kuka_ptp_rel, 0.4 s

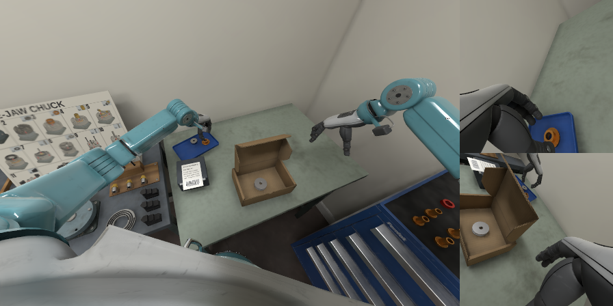R joints 68 40 -54 83 76 -82 -21, 542 -229 214, -12 -18 -98, 56 80 -21, 96, tips 15 -10 124, 21 104 125, 4 103 125. L joints 46 35 -43 83 34 -63 27, 592 256 99, 0 0 -100, -100 9 0, 39, tips 15 -21 124, 21 -74 125, 4 -76 125. Torso joints 366. Base. Head 14 52. Camera 122 18 615, 60 15 -79, 24 -97 0

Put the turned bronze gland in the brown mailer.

R: PTP_REL {A1 0.02, A2 -0.05, A3 -0.01, A4 -0.07, A5 -0.01, A6 0.00, A7 -0.02}
R: GRIP(95.9)
L: PTP_REL {A1 3.14, A2 -1.72, A3 0.30, A4 -8.37, A5 2.81, A6 3.03, A7 -5.55}
L: GRIP(43.5)
